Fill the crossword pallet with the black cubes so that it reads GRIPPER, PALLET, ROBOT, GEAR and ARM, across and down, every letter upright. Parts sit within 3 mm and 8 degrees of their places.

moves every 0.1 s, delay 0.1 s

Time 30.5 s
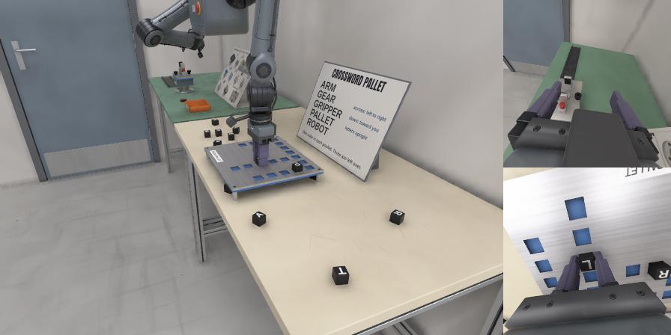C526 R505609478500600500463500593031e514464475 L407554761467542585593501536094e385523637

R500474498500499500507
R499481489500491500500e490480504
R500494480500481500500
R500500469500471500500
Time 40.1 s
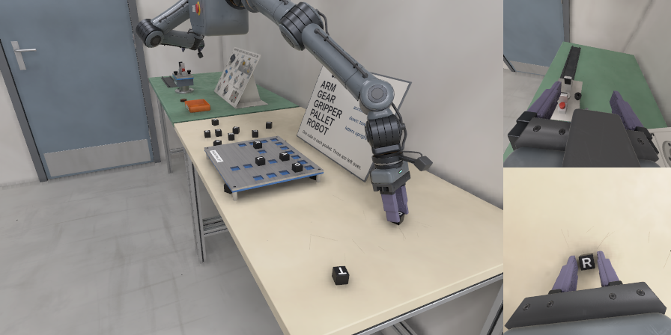C526 R589616414524594475428500431038e533511484 L407554761467542584593501536094e385523637

hold
hold
R499499501500499500500
R496493504500497500500
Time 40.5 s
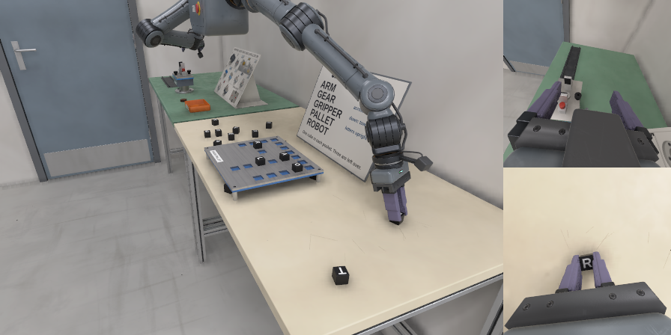C526 R589616414524594475428500431024e532511484 L407554761467542584593501536094e385523637

R494486507500495500500
R492482510500493500500
R490481514501492500500
R484475522501487500500e507441498 Le500499500
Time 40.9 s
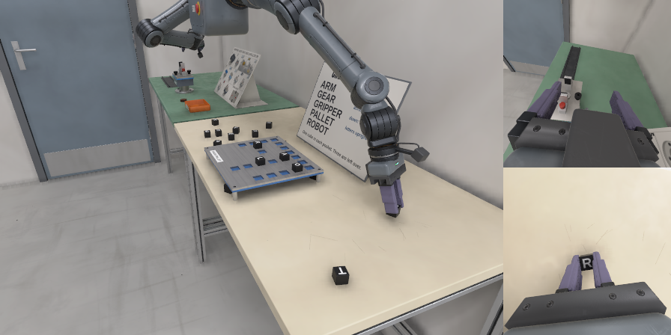C526 R585609419526594477435500424024e530492478 L407554761467542585593501536094e385523637

R476468530501482500500
R467471536501478500500
R463485540501475500500
R463496543501474500500
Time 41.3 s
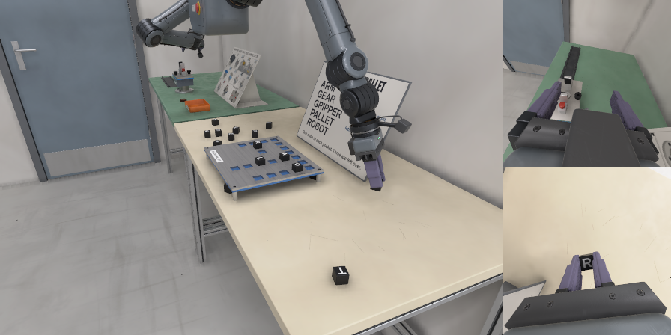C526 R575598432531594485458500409024e533468481 L407554761467542584593501536094e385523637

R464499543500473500500
R465500543500473500500
R465501543501473500500
R465507542501474500500
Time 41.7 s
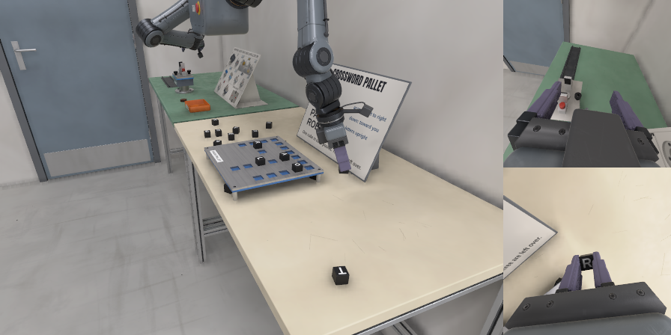C526 R558597452534594499497500400024e535463483 L407554761467542585593501536094e385523637

R467513539500475500500
R472516533500479500500
R478515525501484500500
R487510515501490500500
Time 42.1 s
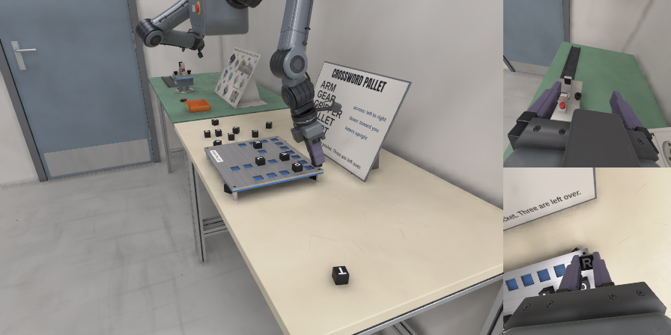C526 R545603468532594511531500405024e535467482 L407554761467542585593501536094e385523637

R496504506500496500500
hold
hold
R500501499
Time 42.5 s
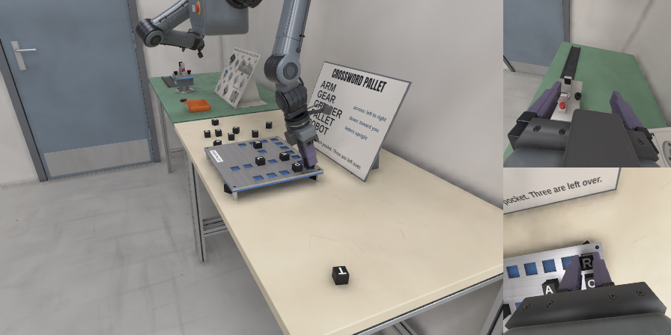C526 R543605470532594513537500407024e534468481 L407554761467542584593501536094e385523637

R500504500
R500506500
R500507500500500500514
R500505500500500500507
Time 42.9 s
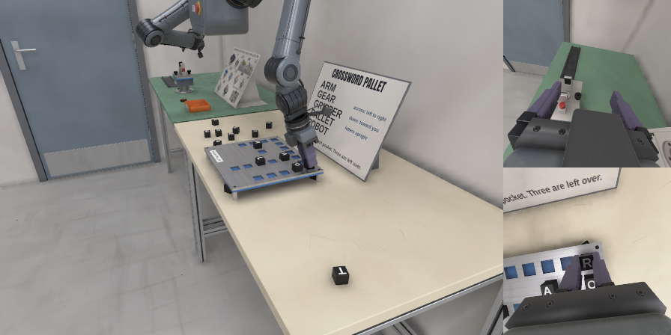C526 R543606470531594513537500407024e534470481 L407554761467542585593501536094e385523637

hold
hold
hold
hold
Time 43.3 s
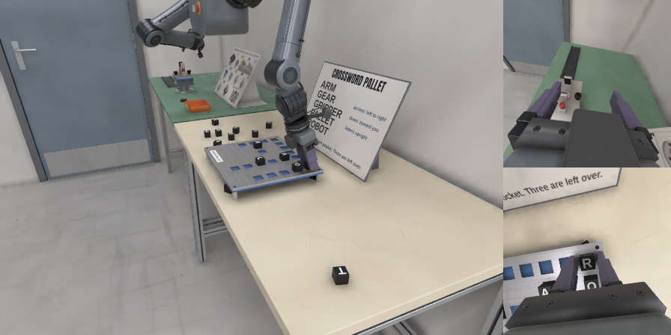C526 R543607470531594513537500407037e534470481 L407554761467542585593501536094e385523637

hold
hold
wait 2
R500481500
R500465500
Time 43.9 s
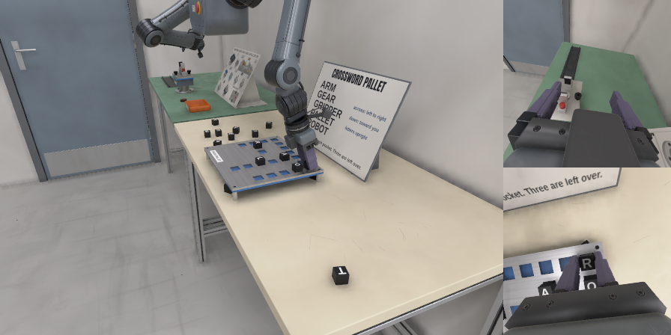C526 R543604471531594513537500407031e535467482 L407554761467542585593501536094e385523637

R501474499
hold
hold
hold
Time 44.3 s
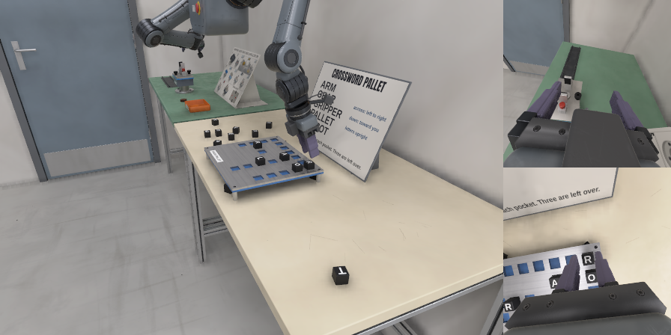C526 R543598470531594513537500407031e536462484 L407554761467542585593501536094e385523637

B499500500
B494500500
R499500500 B484500500
B471500500
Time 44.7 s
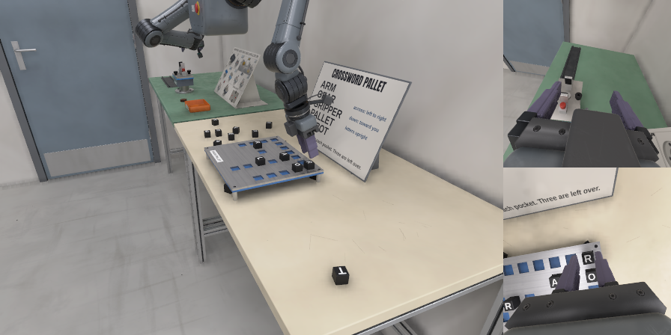C526 R541597470532594513537500407031e533462483 L405554760467542585593500536094e382523636

B460499501
B452499501
B445499501
B440499501
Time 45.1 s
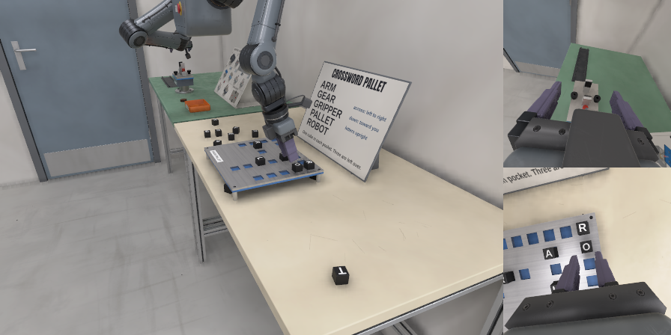C526 R522597462531594513537500407031e514462475 L385554752467542584593500536094e363523628

B438499501
B437500501
B439500501
B443499501
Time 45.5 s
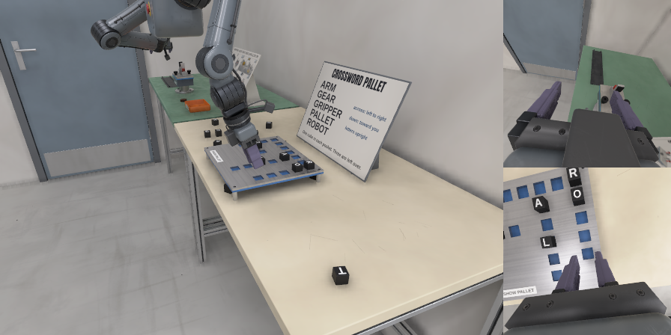C526 R495598452531594513538500407031e489462465 L358554741467542584593501536094e337523617

B450499501
B458499500
B467500500
B478500500
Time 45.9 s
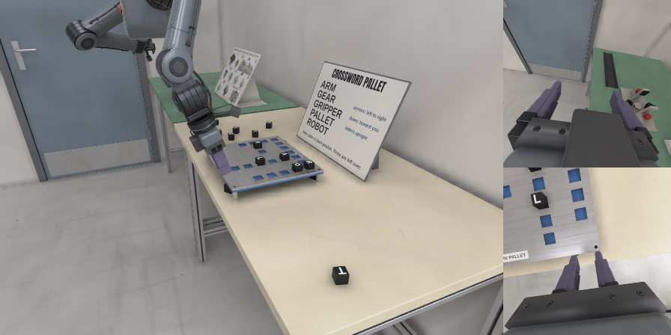C526 R477598444531594513538500407031e471462458 L339554734467542584593501536094e319523609

B490500501
hold
hold
hold
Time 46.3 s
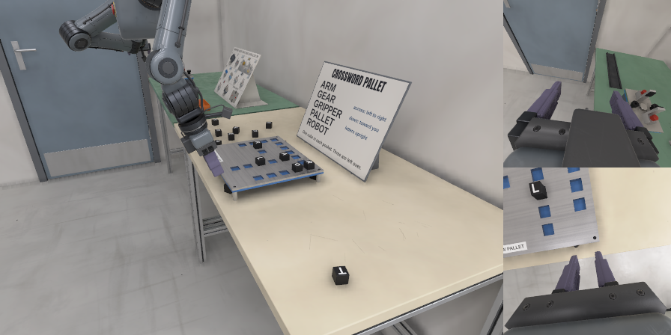C526 R476598444532594513538500407031e469462457 L337554733467542584593500537094e316523608

hold
hold
hold
R498501513499503501500
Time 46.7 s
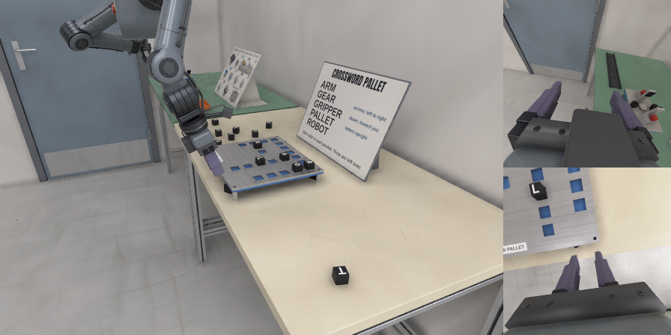C526 R475598444531594513537500407031e469462457 L337554733467542584593501537094e316523608

R497503528499506503507
R496505542499509504500
R494506551498512505500
R493506558498514506500
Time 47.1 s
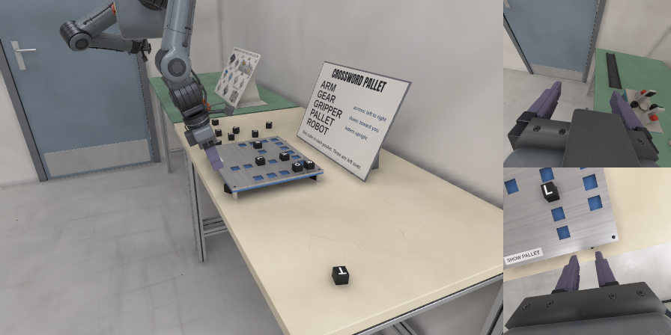C526 R473600461527596507525500403038e470459458 L337554733467542584593501537094e316523608

R493506561499514507500
R492507562499514507500
R492507562499514507500
R492507561500514507500
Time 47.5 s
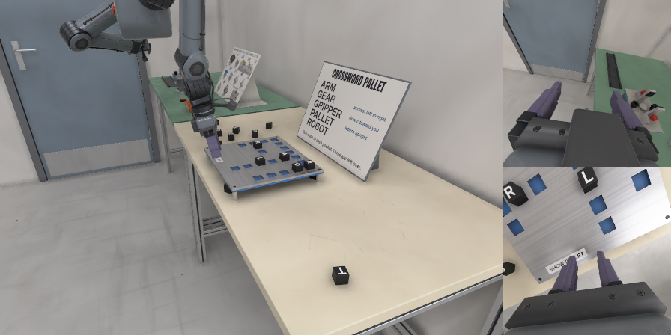C526 R470603488518598500503500400038e469464456 L337554733467542584593501537094e316523608

R492507559501513507500
R492506554501512506500
R494505549500511506500
R494506547500511506500
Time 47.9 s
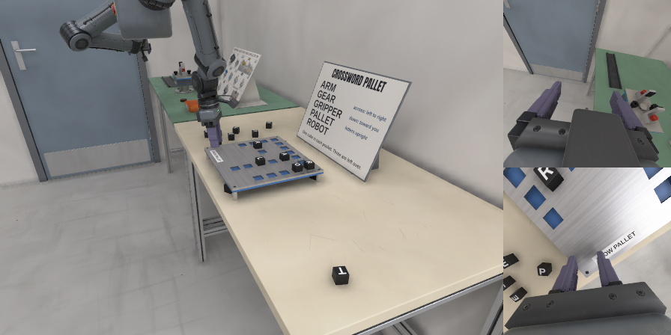C526 R467605513509600499484501401038e464489451 L337554733467542584593501537094e316523608

R494507548500512505500
R493509547501511505500
R494512541501509505500e505564533
R496513530500507504500e513540530
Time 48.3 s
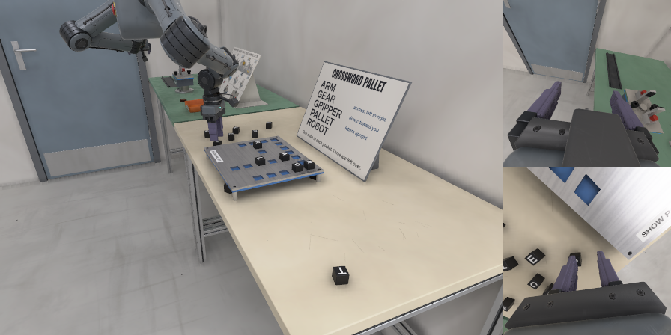C526 R465609533502600500468501405038e461523461 L337554733466542584593501537094e316523608

R498508515
hold
hold
hold
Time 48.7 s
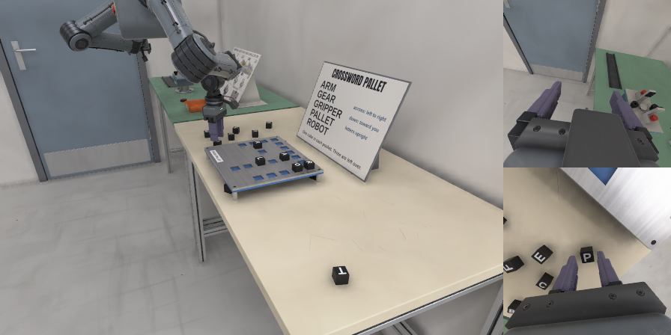C526 R465611537500600500465500406038e463528465 L337554733467542584593501537094e316523608

R500508500500501500500e502498500
R500515500500502501500e503498500
R500515499e501499500
R500511500500501500477
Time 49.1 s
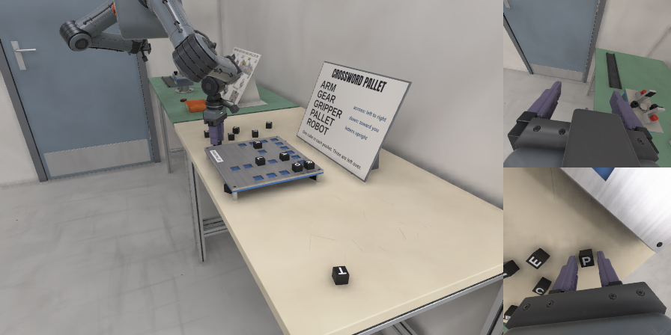C526 R465617537500600500463500407038e464528465 L337554733467542584593501537094e316523608

R500505500
hold
R500500500
hold
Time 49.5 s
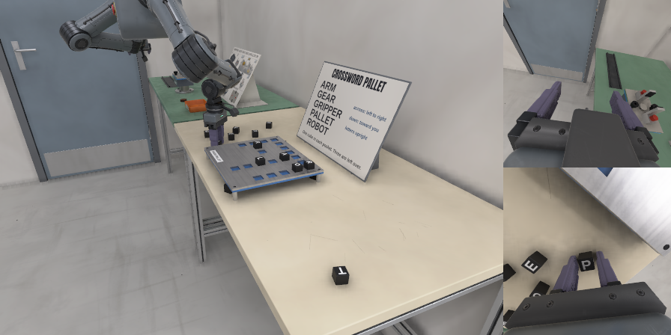C526 R465617537500600500463500407025e464528465 L337554733467542584593501537094e316523608

hold
R501498499500499500500
R510486494500496500500
R522472488500493500500
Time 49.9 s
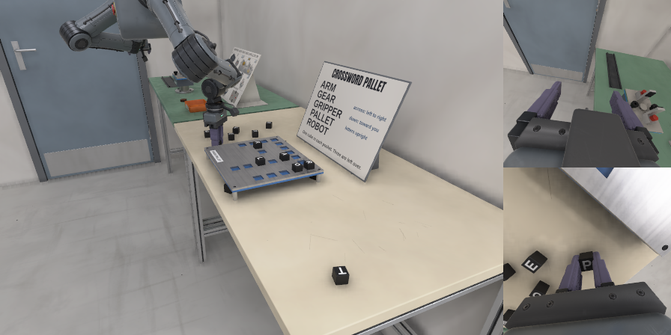C526 R466615536500600500465500406024e465526464 L337554733467542584593501537094e316523608

R535463480500489500500
R544462475500486500500
R548473472500484500500
R550487472500484500500
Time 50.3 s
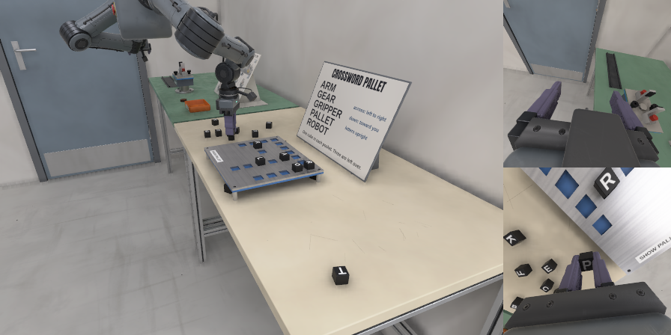C526 R485600526500600500485500401024e469508458 L337554733467542584593501537094e316523608

R551496472500483500500
R552499472500483500500
R551500471500483500500
R551501471500483499500
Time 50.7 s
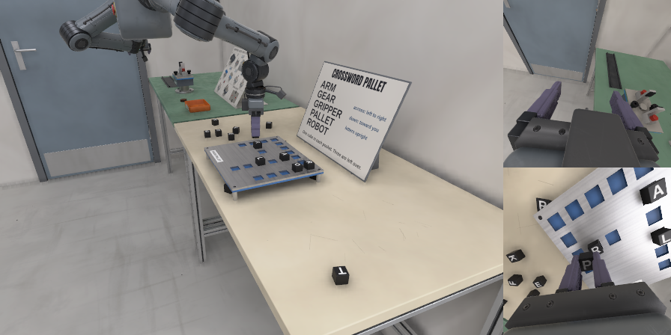C526 R507599513499600500511500401024e470502457 L337554733467542584593501537094e316523608

R549507472500484499500
R545514475500485499500
R536516480500488499500
R526514485499491500500
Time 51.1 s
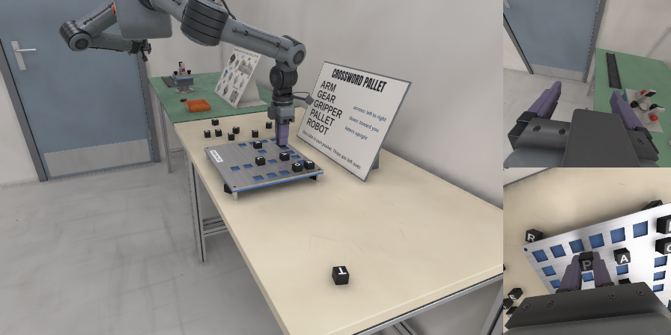C526 R527604501500600501533501405024e473508460 L337554733467542584593501537094e316523608

R513508492499495500500
R504502498
hold
hold
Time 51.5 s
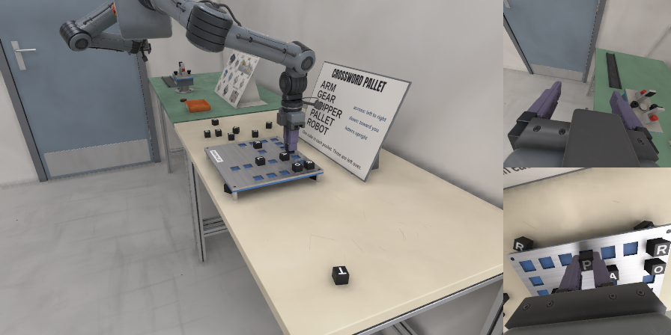C526 R531606499500600500537500407024e474510462 L337554733467542584593501537094e316523608

R500502501
R500504501
R500507501
R500508500500500500515
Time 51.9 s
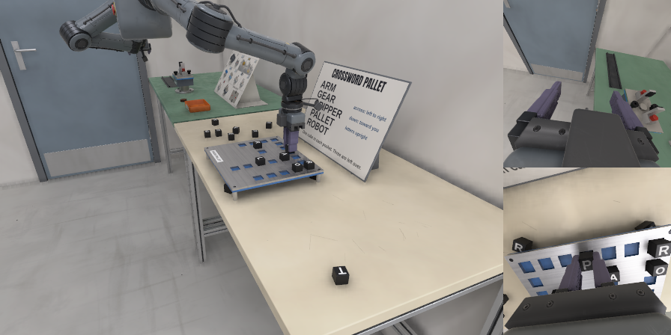C526 R531608500500600500537500407024e474511462 L337554733467542584593501537094e316523608

R500505500500500500507
hold
hold
hold
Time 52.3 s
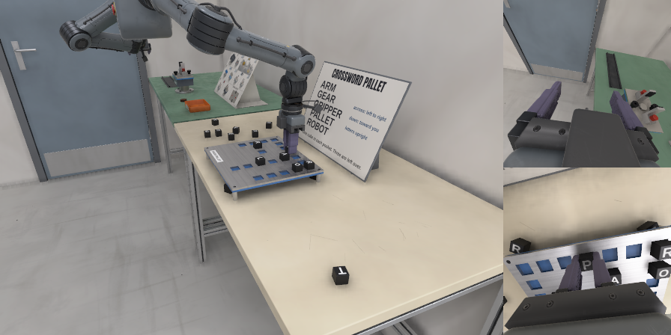C526 R531608500500600500537500407031e474511463 L337554733467542584593501537094e316523608

hold
hold
hold
R500485500
R498474501500500500507
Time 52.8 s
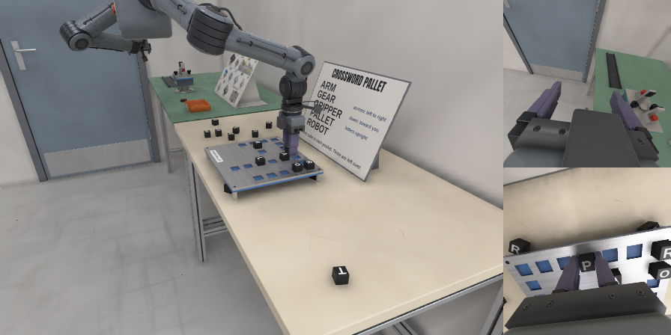C526 R530604500500600500537500407031e474510462 L337554733467542584593501537094e316523608

R492480508
R482494519500502500500
R471500531500503500500
R464501538500503500500
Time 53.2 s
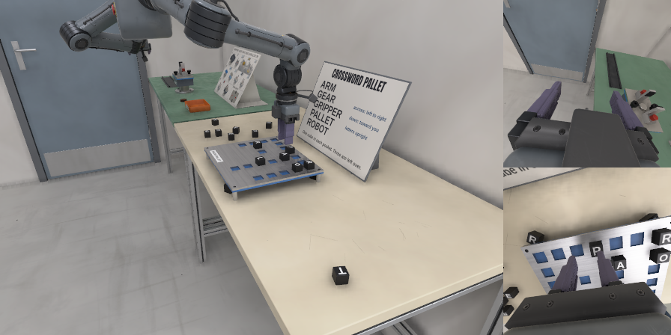C526 R523601508500600500534500406038e473508460 L337554733467542584593501537094e316523608

R461500541500504500500
R459500544500504501500e508507508
R458501545500504501500e515504512
R459500544500504500500e519505516
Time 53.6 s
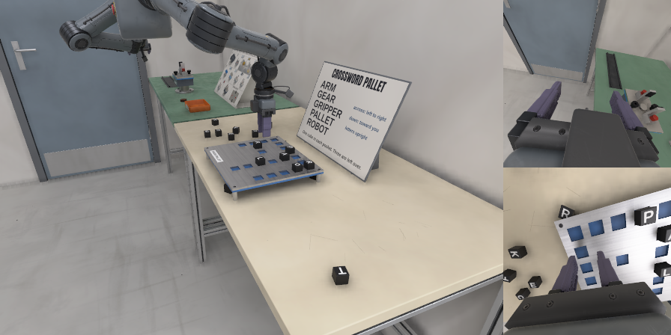C526 R503601529500600500528500404038e476511464 L337554733467542584593501537094e316523608

R458500544500504500500e523507522
R458502544501505501500e525510529
R460513543500504501500e527515536
R462524539500504500500e527515541
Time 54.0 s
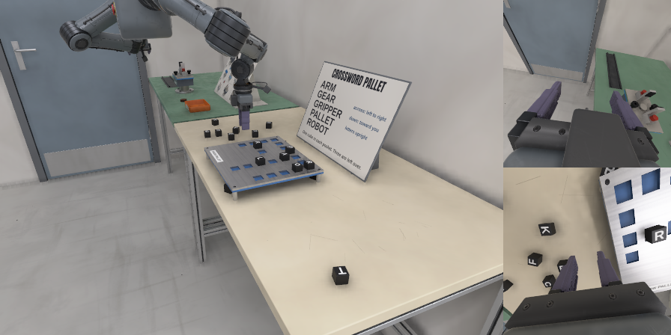C526 R487604547500600500523500403038e488516477 L337554733466542584593501537094e316523608

R469522532500503500500e522512537
R478515522500502501500e514510529
R488508511
hold
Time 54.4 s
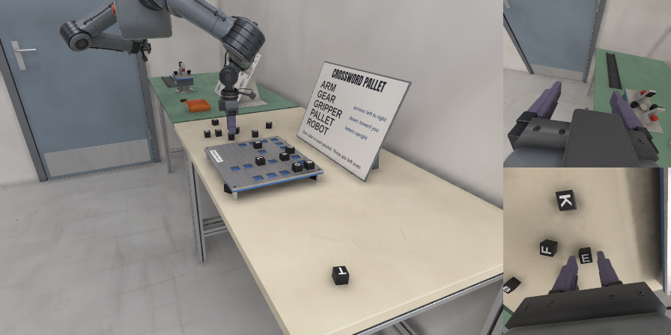C526 R477611557500600500519500402038e494520489 L337554733467542584593501537094e316523608

R500500499500500500500
hold
R500501500
R500508500500501500500
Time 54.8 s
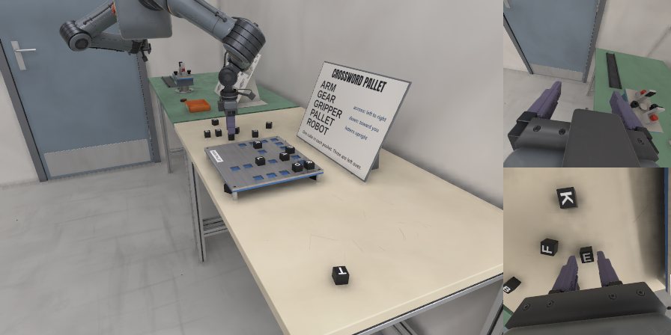C526 R477611557500600500519500402038e494520489 L337554733467542584593501537094e316523608

R500515500
R500515500
R500510500500500500477
R500505500
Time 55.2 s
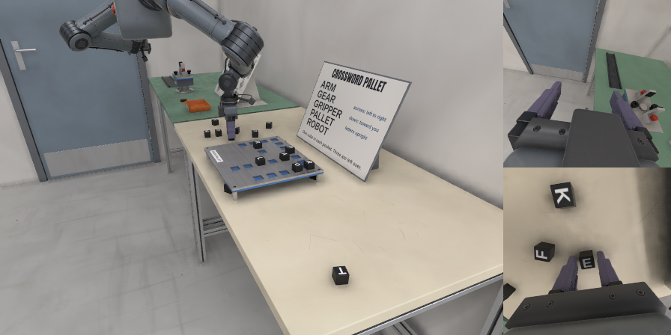C526 R477617557500600500518500402038e493523489 L337554733467542584593501537094e316523608

hold
hold
hold
hold
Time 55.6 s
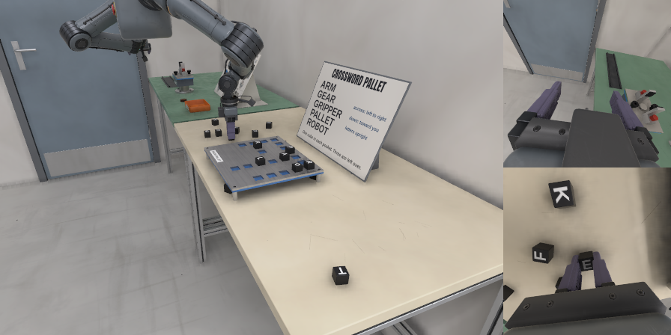C526 R477617557500600500518500402024e493523489 L337554733467542584593501537094e316523608

R502498498
R508486492500499500500
R516473484500497500500
R526466474500496500500
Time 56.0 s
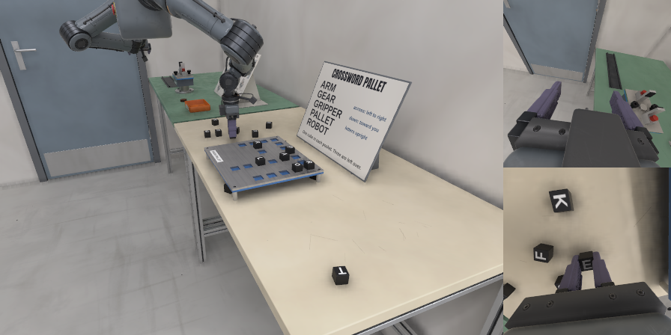C526 R480611554500600500520500402024e493518485 L337554733467542584593501537094e316523608

R533466468500495500500
R536479464500493500500
R537494463500493500500
R536502464500494500500
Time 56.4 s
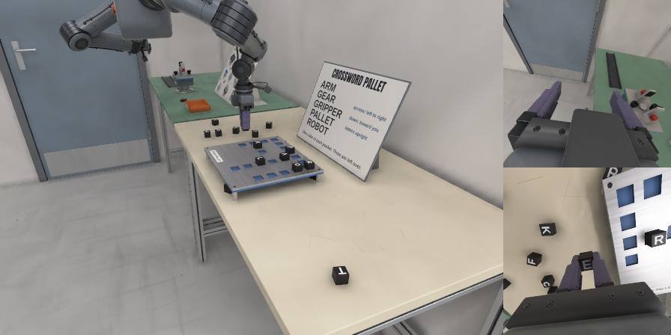C526 R496602538500600500529500404024e487505471 L337554733467542584593501537094e316523608

R534504466500494500500
R528508472500495500500
R520511480500497500500
R510508490500498499500
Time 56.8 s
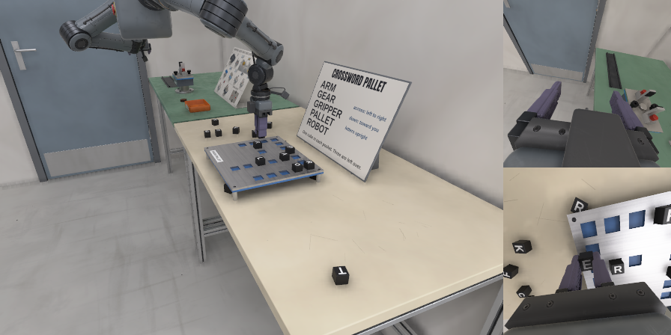C526 R508605525499600500536500407024e483502466 L337554733467542584593501537094e316523608

hold
R501500500
hold
hold
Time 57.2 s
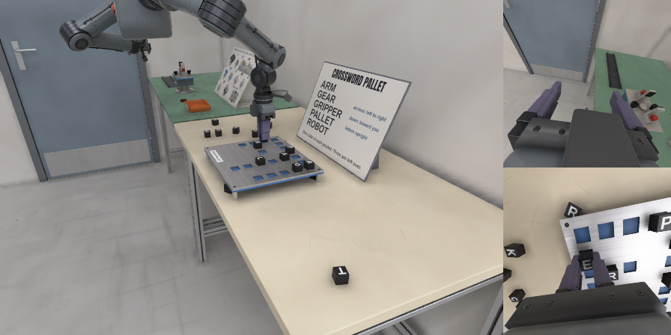C526 R509606525500600500537500407024e482502465 L337554733467542584593501537094e316523608

R500502500
R500504501
R500506501
R501507500500500500514
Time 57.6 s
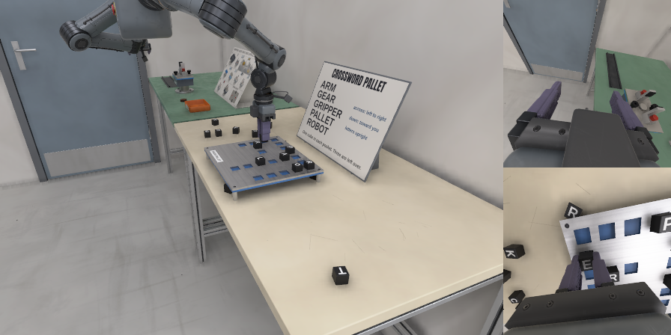C526 R509607525500600500537500407024e483502466 L337554733467542584593501537094e316523608

R500505499500500500507
R500501500
hold
hold
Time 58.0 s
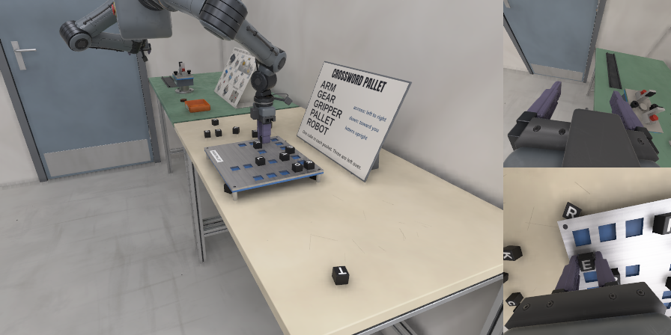C526 R509608525500600500537500407031e483503466 L337554733467542584593501537094e316523608

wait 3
R500486500
R500474502500501501507
R502481512500503501500
R503494527500507500500e517505517
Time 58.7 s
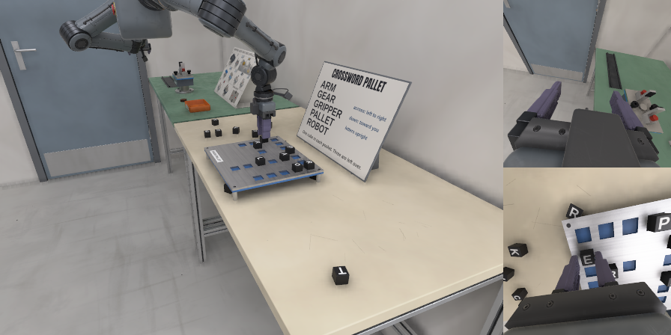C526 R509602526500600500536500407031e483501466 L337554733467542584593501537094e316523608

R504500543500511500500
R506500552499514500500
R506500558500515500500e531517549
R506500562500516500500e533505554
